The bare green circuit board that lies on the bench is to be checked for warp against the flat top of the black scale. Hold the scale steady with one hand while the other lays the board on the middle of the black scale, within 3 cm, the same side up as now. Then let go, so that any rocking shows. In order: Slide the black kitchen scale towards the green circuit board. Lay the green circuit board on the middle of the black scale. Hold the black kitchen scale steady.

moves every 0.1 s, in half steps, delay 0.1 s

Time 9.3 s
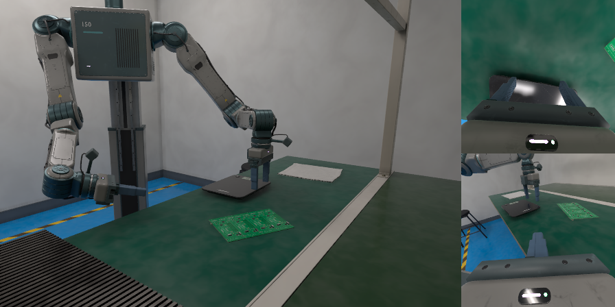C512 R440573460590524536537500407000e357526518 L525580504500600500457500409090e505527593

L496496548500452500500
L496496548500452500500
L495496547500452500500
L495496547500452500500
L495496547502452501500
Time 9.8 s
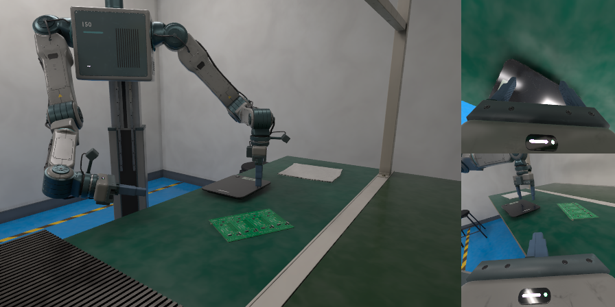C512 R440573460590524536537500407000e357526518 L525580513500600500491500400090e510522603

L496496548500452500500
L496496548500452500500
L496496548500450500500
L496496548500450500500
L496496548500452500500
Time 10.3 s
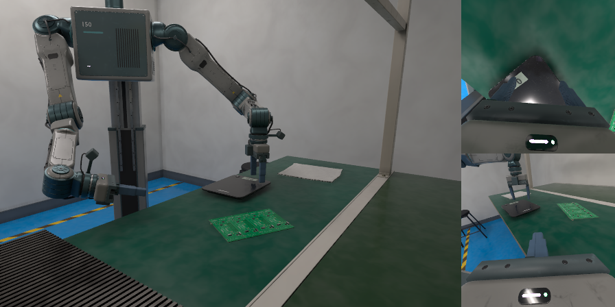C512 R440573460590524536537500407000e357526518 L525580523500600500526500404090e516515613

L495496547500452500500
L496496548500452500500
L495496547499452502500
L496496548499452502500
L495496547501452503500
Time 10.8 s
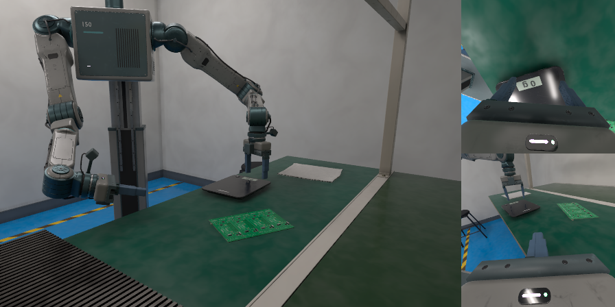C512 R440573460590524536537500407000e357526518 L524580533501600500558499419090e521504621

L496496545502454501500
L497496539500460500500
L496496532500468500500
L497496521500480500500
hold
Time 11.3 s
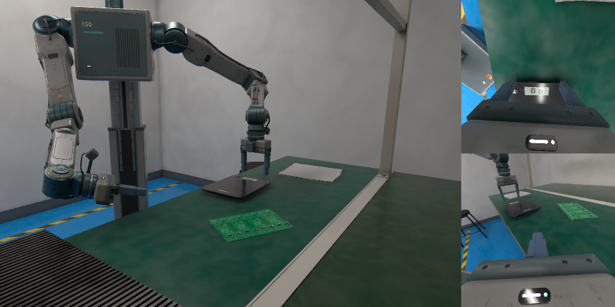C512 R440573460590524536537500407000e357526518 L524580541500600500580500441090e527492626

hold
hold
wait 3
L499498502
hold
hold
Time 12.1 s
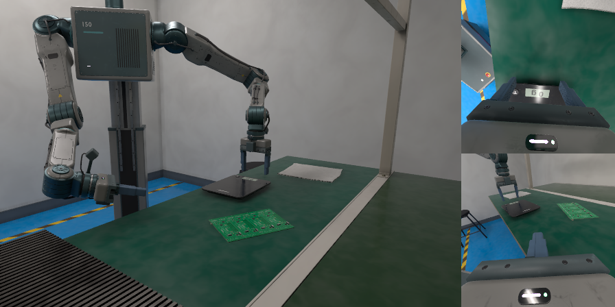C512 R440573460590524536537500407000e357526518 L524580542500600500583500444090e528490626

L502516501
L502534501
L500542500
L496536495
L489520487
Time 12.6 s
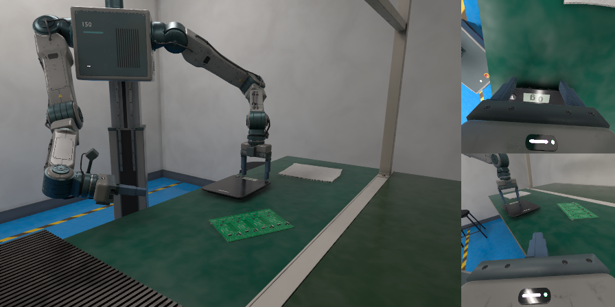C512 R440573460590524536537500407000e357526518 L524585542500600500583500444090e524497627

L480508478
L475500470
L467498461497502501500
L460496448
L451498436496502503500
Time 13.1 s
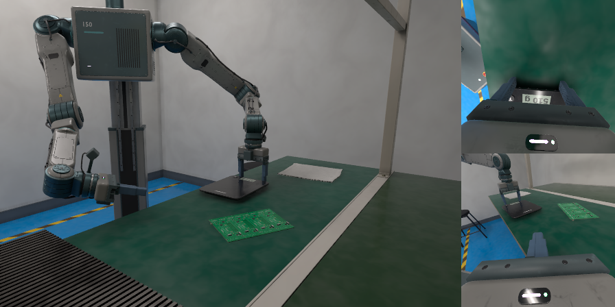C512 R440573461590524536537500407000e357526518 L520588537500600500583500444090e516510624

L441496424
L433496418496502503500
L428496410495502502500
L426496407494502503500
L425496404494502503500
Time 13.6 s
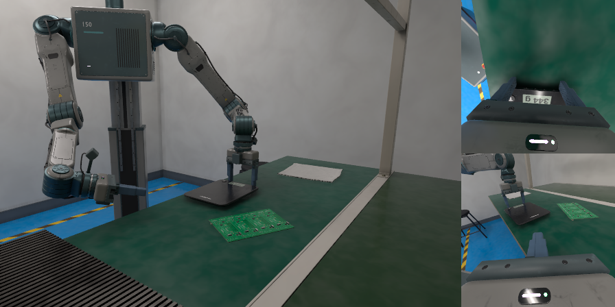C512 R440573460590524536537500407000e357526518 L509588522499600499582500443090e505525615

L425496404494502503500
L425496408
L429494413496502503500
L439494425496502503500
L450494438
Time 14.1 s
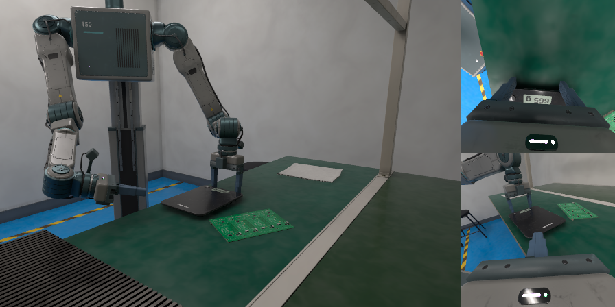C512 R440573460590524536537500407000e357526518 L495588504497600496582500442090e487540597

L462490456497502501500
L473482469
L485468485
L495454493497502501504
L507446483496506503500
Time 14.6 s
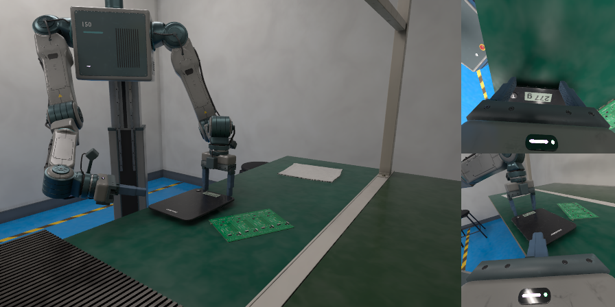C512 R440573460590524536537500407000e357526518 L489585496496600495581500441090e478543588

L519450462495510504511
L533466431493518508500
L548482405490526510509
L556492387489530512500
L558494379489532512500
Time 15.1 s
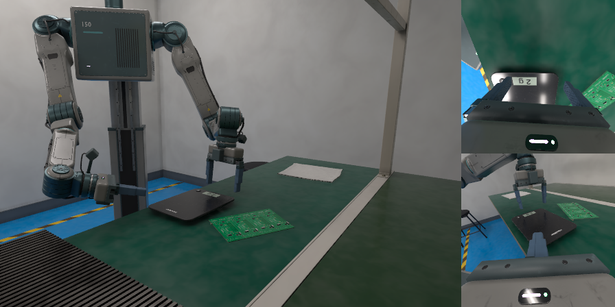C512 R440573460590524536537500407000e357526518 L495578484490599492574501432110e484540579

L559494377489534512500
L559494377487534511500
L558494379487532511500
L557494383487532511500
L550494397490528510500
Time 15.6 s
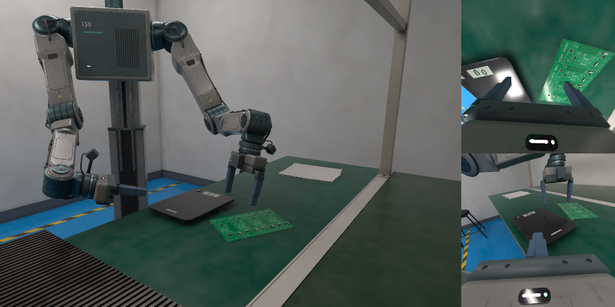C512 R440573460590524536537500407000e357526519 L507577459479597488556502417110e487529553

L540496415491524509500
L524496447
hold
hold
hold
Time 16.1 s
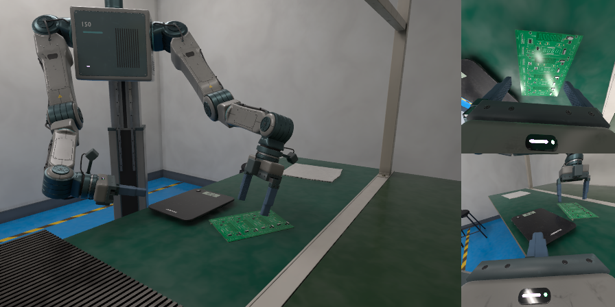C512 R440573460590524536537500407000e357526519 L514578445472595487544501410110e489514533

hold
hold
R510512510498500504500 L496518500
R520526518496500507500 L494540499
R527538522496500511500 L494548499
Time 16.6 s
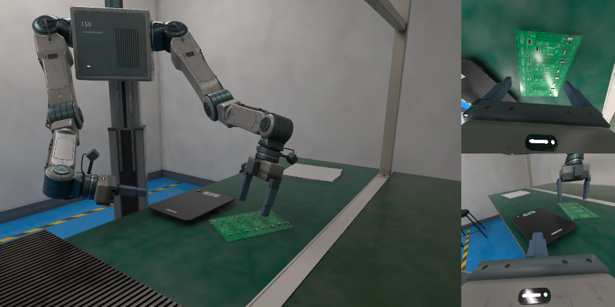C512 R440574461590525536537500407000e357526519 L514579444472595486544500410110e489514533

R522540519495500513500 L496542500
R512536511494500515500 L497532501
R501530507493500512500 L497524501
R495516502495500509500
R495508502497500505500 L498504504
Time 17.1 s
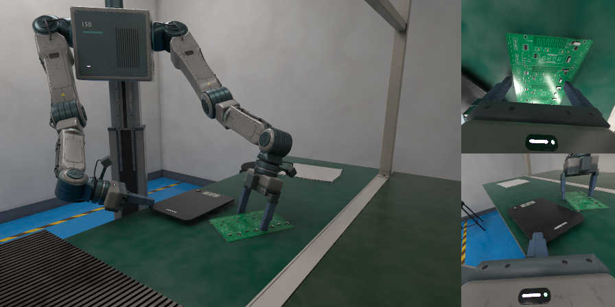C512 R444582463587535535537499407000e360524519 L514587444472595486544500410110e487512529

hold
R496506503 L498502504
hold
hold
hold
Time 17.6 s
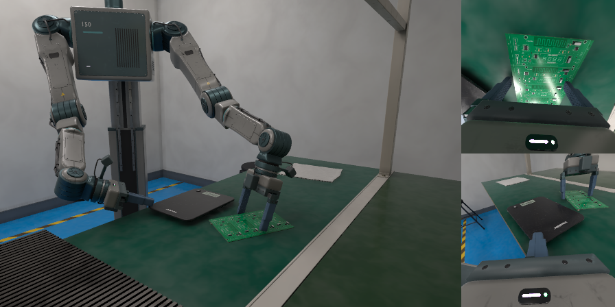C512 R444582463587535534537499407000e360524518 L514588444473595486544499410110e487512529

L498502504502500501497
hold
hold
hold
L498502504502500501497
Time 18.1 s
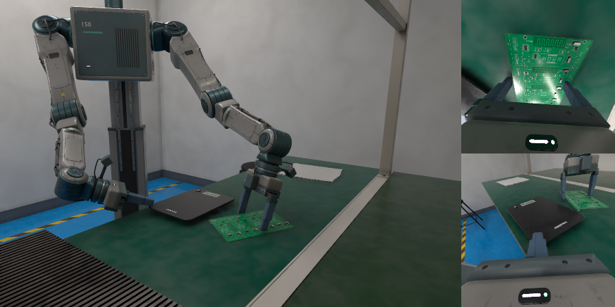C512 R444582463587535534537499407000e360524518 L514588444473595485544499410107e487512529

hold
L497502505502500501497
hold
L497502505503500499497
hold
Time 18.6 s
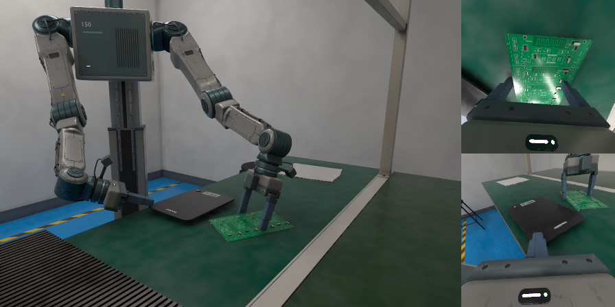C512 R444582463587535535537499407000e360524518 L514587444473595485544499410100e487512529

L498502504504500502497
L498502504504500502500
L498502504504500502497
hold
L498498504
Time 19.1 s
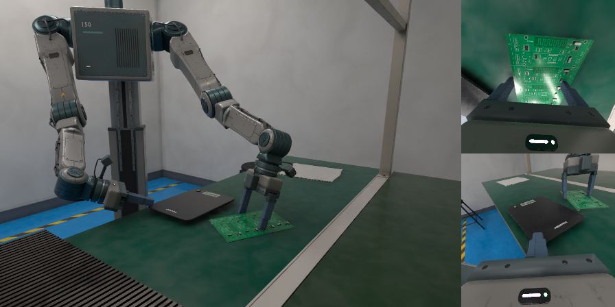C512 R444582463587535534537499407000e360524518 L514587444473595485544499410098e487512529

R498504504 L498490504
R498504504502500501500 L498476504
L498460504
L497448501
L497442501
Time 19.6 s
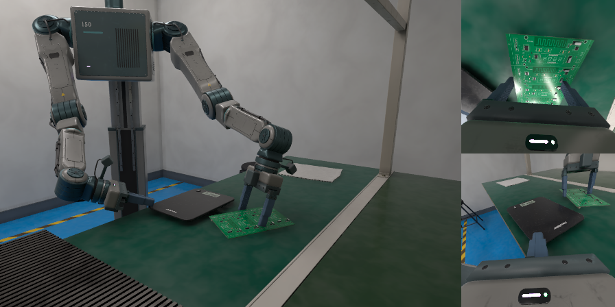C512 R444582463587535535537500407000e360524518 L514584444472595486544500410098e487513530

L497452501
hold
L496486503
hold
hold
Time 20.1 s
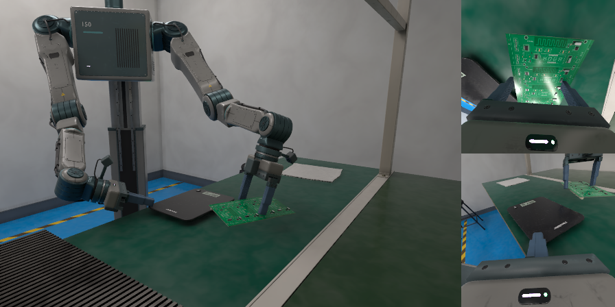C512 R444582463587535535537500407000e360524518 L514577444472595487544500410098e488514532

hold
L477494517
L454492534
L425492557500498500500
L407490570
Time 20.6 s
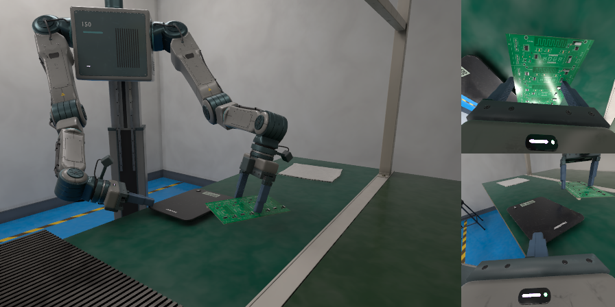C512 R444582463587535535537500407000e360524518 L509577447473595487544500410098e488518536

L395488579500496500500
L388488582
L387488584
L388490582499498502500
L398494574
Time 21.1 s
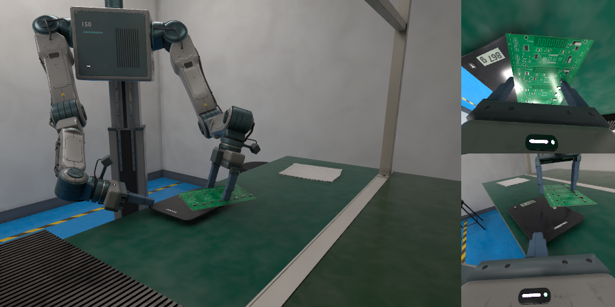C512 R444582463587535535537500407000e360524518 L488575463473595486546499411098e481534556

L412502564501496503500
L439520544
L465534526
L484532512
hold
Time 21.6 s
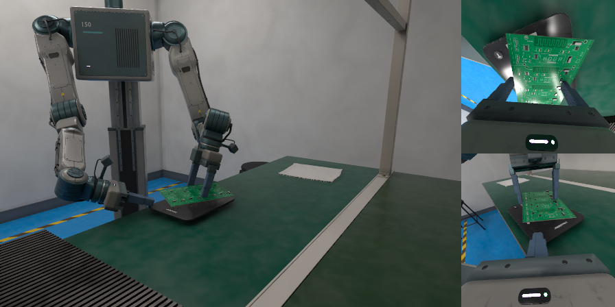C512 R444582463587535535537500407000e360524518 L474578474473595485548500412098e473542569

L497504501
hold
hold
hold
hold
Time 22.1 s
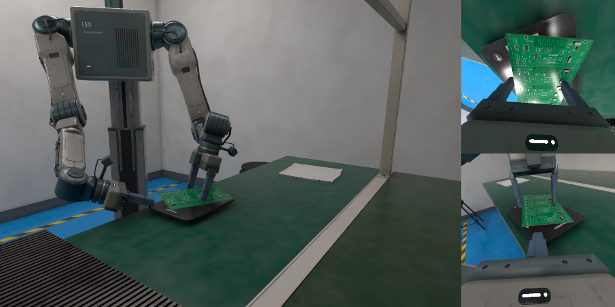C512 R444582463587535535537500407000e360524518 L474580474472595485548500412098e472543570

L498498499
hold
L498498499
hold
hold
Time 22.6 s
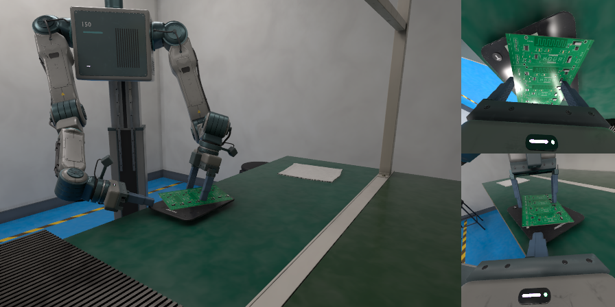C512 R444582463587535535537500407000e360524518 L474580474472595485548500412098e472543570

L500504500
L500512500
L500518500
L497518501500500500512
L497512501
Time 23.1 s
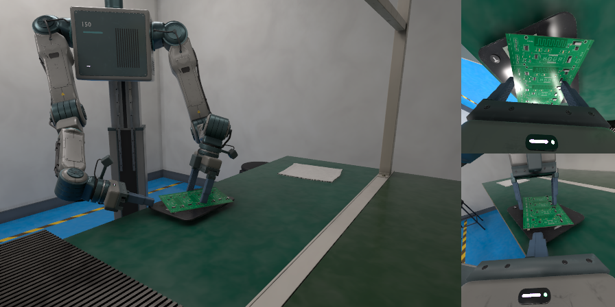C512 R444582463587535535537500407000e360524518 L474582474472595485548500412098e472543570

hold
hold
hold
hold
L499496502
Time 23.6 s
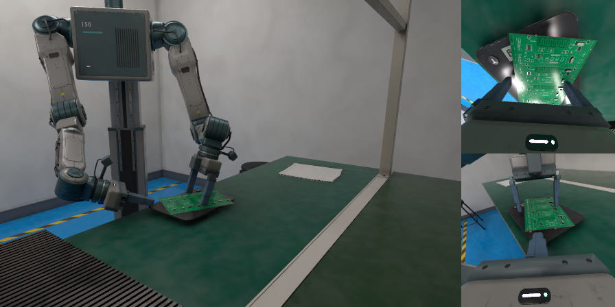C512 R444582463587535535537500407000e360524518 L474583474473595485548500412110e471543570

L499478502
L497456501501500498500
L490444497499502497500
R495500502500500500500 L481446494501508494500
R487486499503500495500 L461466488504516489500
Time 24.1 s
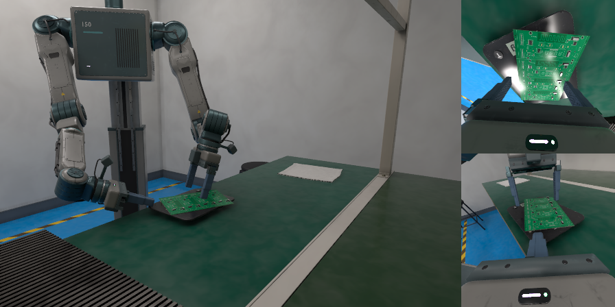C512 R444582463587535535537500407000e360524518 L473577474473595485548499412110e472543570

R476468494504500489521 L440484481507526483497
R466452488504502484500 L420502474508532477500
R453450481504502484540 L410508473508536473500
R436464467498506492540 L407510474507538470500
R421482452492508498540 L410508473507536470500
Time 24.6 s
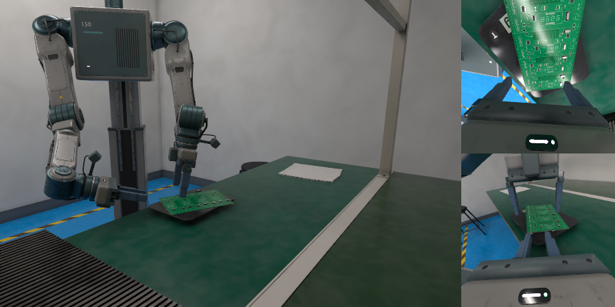C512 R438575461590527535536499407039e357527520 L460575469485599494529498404107e456544560

R415496447486510504540 L419508476507532474500
R422500450488510505540 L434506479507526479500
R448500467491508504524 L458502486505518487500
L478500495
hold
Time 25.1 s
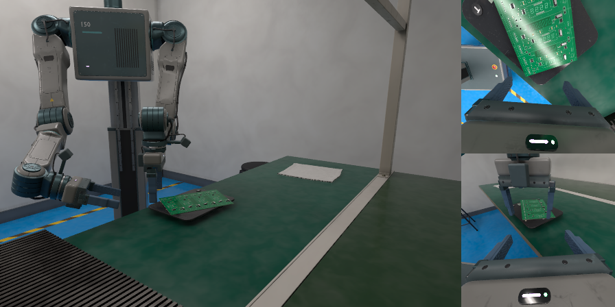C512 R424575451591531527530493405110e348530519 L445577465500600500509500400107e434542553

R499498502
hold
hold
hold
hold
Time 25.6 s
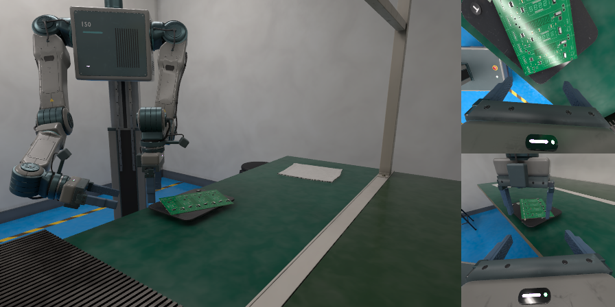C512 R423575451591531526530493405110e348530519 L445577465500600500508500400107e432542552

L503498504
R502498501
hold
hold
hold
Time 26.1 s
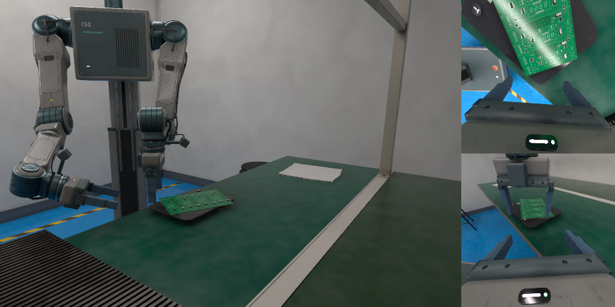C512 R423575451591531526530493405110e348530519 L445577465500600500508500400107e433542552

L499498502
hold
L500512500
L503534499
L504550500
L506552501
L510540503
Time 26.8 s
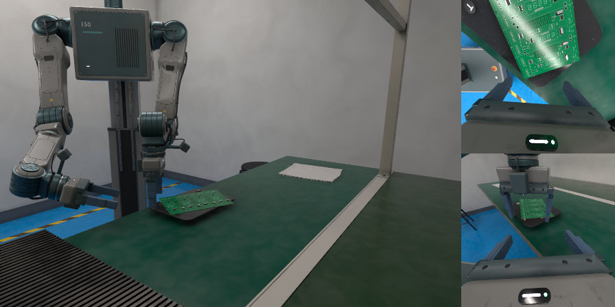C512 R423575451591531526530493405110e348530519 L446582465500600500508500400107e433542553

L514524503498498499500
L524510502
L532502499498496499500
L539498499500496500500
L547496498500494500497
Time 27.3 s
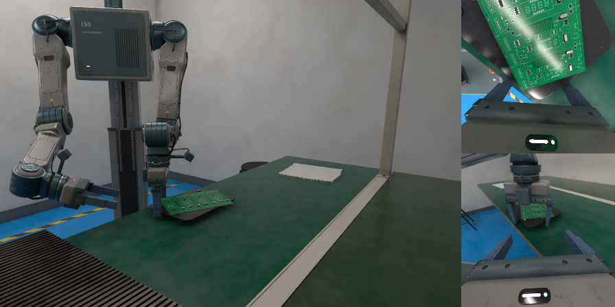C512 R423575451591531526530493405110e348530519 L449588465500600500509500400107e437543554

L558496498501494498508
L570496497499494497500
L579498498499492497500
L590498499500492496490
L597498498500490496500
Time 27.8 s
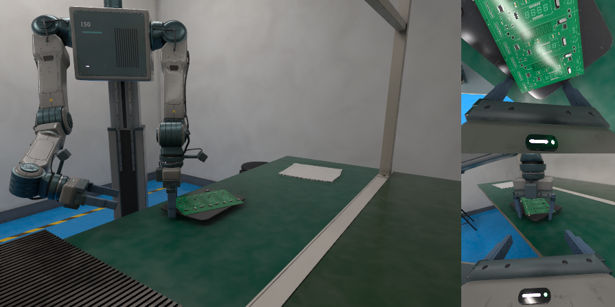C512 R423575451591531526530493405110e348530519 L462587464500600500515500401106e448542553

L606498502501488494500
L609498501500486496500
L613498505500486496508
L615498506500486496500
L613498510500486496500
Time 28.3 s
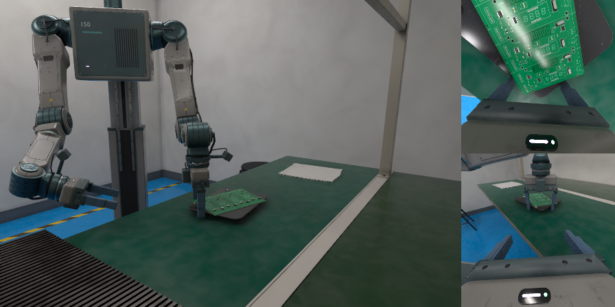C512 R423575450591531526530493405110e348530519 L479587463501600500523500403098e461539552

L612496512500486496500
L613496514500486496500
L615496515500488496500
L611496518500488496500
L609496521500488496497
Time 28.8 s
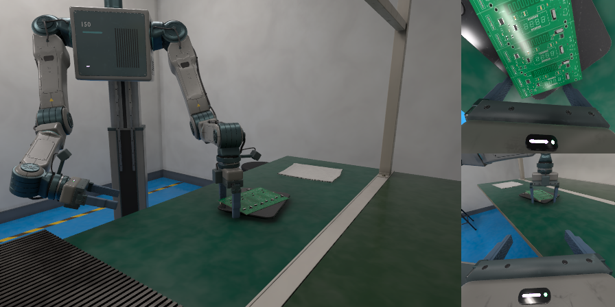C512 R423575451591531526530493405110e348530519 L501587465502600501534500406107e475535552

L610496524502486496496
L607496525502486496509
L610498529502486496500
L609498530501486494500
L610498533500486496500
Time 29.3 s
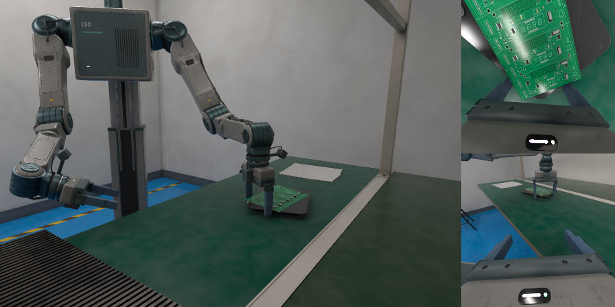C512 R423575450591531526530493405110e348530519 L522587468503600502543500410104e488529552

L607496534500488496500
L603496536502486496500
L599494536502488496500
L588496535502488496500
L575494530502490496500
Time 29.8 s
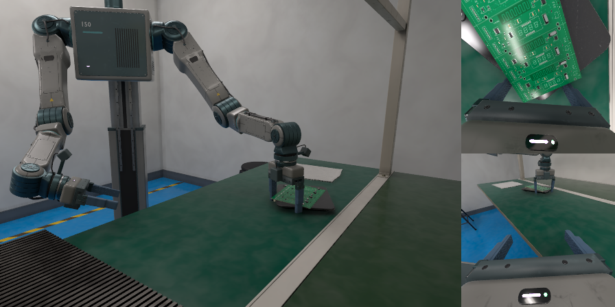C512 R424575450591532526530493405110e348530519 L545588475504600503552500415107e499520552

L566494529502492496500
L546488521502494496500
L524474511
L498456499
L482436490
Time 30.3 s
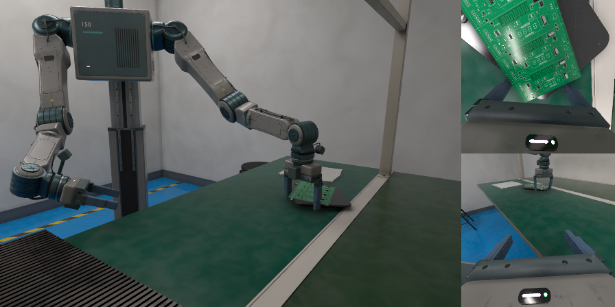C512 R424575450591532526530493405110e348530519 L556587479505600504557500418106e503517551

L472424485
R496496503 L462414477
L457412474
L455416473
L464432478
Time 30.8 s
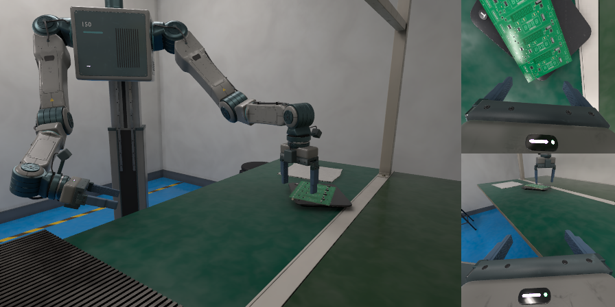C512 R423575451591532526530493405110e348530519 L551572475506600504557500418106e503517553

L477458487
L489480496
hold
hold
hold
hold
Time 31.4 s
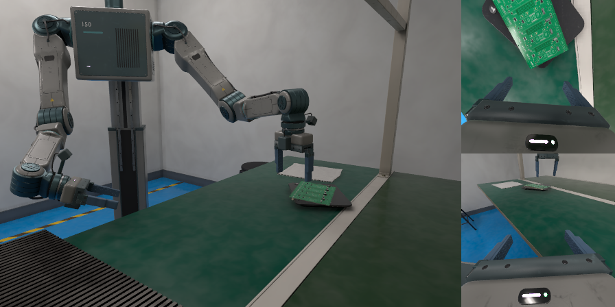C512 R424575451591532526530493405110e348530519 L546564472506600504557500418106e503517551

L495494502
hold
hold
hold
hold
hold
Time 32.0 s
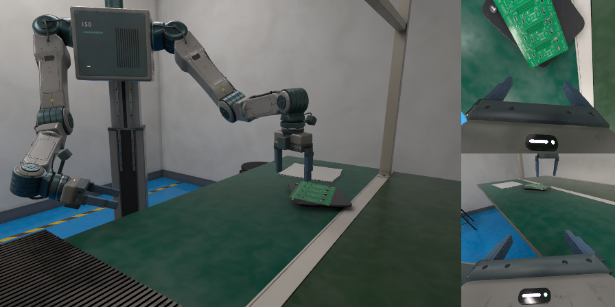C512 R424575451591532526530493405110e348530519 L546563472506600504557500418106e503517551

hold
hold
hold
hold
hold
